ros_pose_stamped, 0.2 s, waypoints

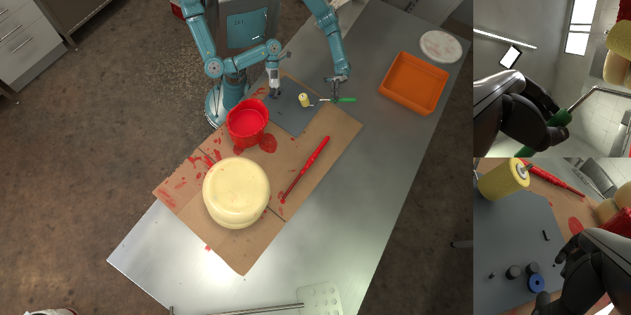R 400 51 50, 0 0 -100, 96 -27 0, 32, tips 16 14 108, 16 79 109, 7 44 74. L 582 280 135, 87 -41 -26, -1 52 -85, 16, tips 16 -29 124, 21 -60 125, 4 -60 125. Base. Camera 1071 -425 1160, -33 15 -93, 34 94 4
right_pose: {position: {x: 0.4004, y: 0.0511, z: 0.0497}, orientation: {x: -0.796, y: -0.605, z: 0.000, w: 0.003}}
right_gripper: {position: 0.0321}
right_thumb: {thumb_x: 0.0160, thumb_y: 0.0143, thumb_z: 0.1080}
right_index: {index_x: 0.0156, index_y: 0.0792, index_z: 0.1087}
right_middle: {middle_x: 0.0066, middle_y: 0.0438, middle_z: 0.0740}
left_pose: {position: {x: 0.5822, y: 0.2803, z: 0.1354}, orientation: {x: -0.253, y: 0.754, z: -0.417, w: 0.440}}
left_gripper: {position: 0.0160}
left_thumb: {thumb_x: 0.0157, thumb_y: -0.0289, thumb_z: 0.1238}
left_index: {index_x: 0.0210, index_y: -0.0597, index_z: 0.1250}
left_middle: {middle_x: 0.0043, middle_y: -0.0600, middle_z: 0.1249}
base: {forward: 0.0000, left: 0.0000, turn_left: 0.000}

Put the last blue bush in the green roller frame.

right_pose: {position: {x: 0.4007, y: 0.0513, z: 0.0307}, orientation: {x: -0.797, y: -0.605, z: 0.000, w: 0.003}}
right_gripper: {position: 0.0255}
right_thumb: {thumb_x: 0.0160, thumb_y: 0.0192, thumb_z: 0.1061}
right_index: {index_x: 0.0166, index_y: 0.0743, index_z: 0.1077}
right_middle: {middle_x: 0.0066, middle_y: 0.0438, middle_z: 0.0741}
left_pose: {position: {x: 0.5822, y: 0.2805, z: 0.1353}, orientation: {x: -0.253, y: 0.754, z: -0.417, w: 0.441}}
left_gripper: {position: 0.0011}
left_thumb: {thumb_x: 0.0172, thumb_y: -0.0499, thumb_z: 0.1167}
left_index: {index_x: 0.0200, index_y: -0.0472, index_z: 0.1200}
left_middle: {middle_x: 0.0046, middle_y: -0.0520, middle_z: 0.1212}
base: {forward: -0.0001, left: 0.0000, turn_left: 0.000}
